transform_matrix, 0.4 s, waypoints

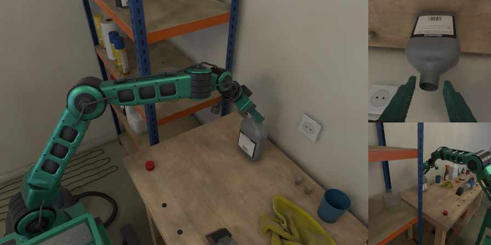R 144 -905 224, -8 -64 -77, 99 -12 0, 50. Camera -424 -280 924, 65 -35 -68, -50 -87 -2
matrix: 0.089 0.993 -0.079 0.144 0.761 -0.119 -0.638 -0.905 -0.643 -0.003 -0.766 0.224; gripper: 0.050

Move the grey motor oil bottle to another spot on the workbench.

matrix: 0.085 0.994 -0.072 0.143 0.761 -0.111 -0.639 -0.905 -0.643 0.000 -0.766 0.224; gripper: 0.045
